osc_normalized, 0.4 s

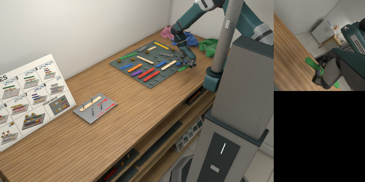R 147 419 88, -14 0 -99, 0 -100 0, 7, tips 18 31 107, 18 61 107, 6 44 66. Base. Camera -1016 -132 924, 60 48 -64, 65 -76 3

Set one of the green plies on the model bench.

[-0.001, 0.000, 0.004, 0.000, 0.000, 0.000, 0.90, 0.000, 0.000, 0.000, 0.000, 0.000, 0.000, 0.000, 0.000, 0.000, -0.328, 0.000, -0.002]
